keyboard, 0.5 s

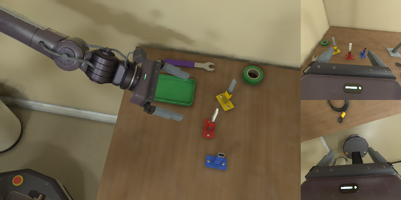R -227 630 40, 0 100 0, -35 0 -94, 110. L 76 671 364, 91 37 -17, -19 0 -98, 110. Camera 850, 0 89 46, 100 0 0

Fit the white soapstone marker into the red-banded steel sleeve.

esc
